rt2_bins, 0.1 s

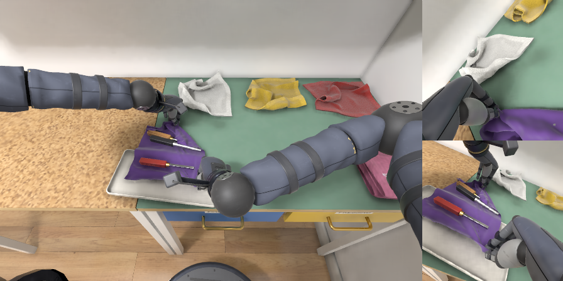R 369 58 840, -1 30 -95, 100 2 0, 0, tips 14 40 125, 21 50 125, 4 48 126, -13 47 122, -28 49 109. L 608 170 821, 1 0 -100, -96 29 -1, 0, tips 15 -41 126, 17 -52 126, 4 -46 125, -12 -47 122, -28 -49 110. Base. Head 5 52. Camera 125 7 1345, 61 5 -79, 9 -100 0

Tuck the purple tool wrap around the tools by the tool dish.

0 128 128 128 128 128 128 255 128 128 128 128 128 128 128 128 128 128 128 128 128 128 128 128 128 128 128 128 128 255 127 134 130 129 124 129 128 125 129 128 126 128 128 127 128 128 128 128 128 128
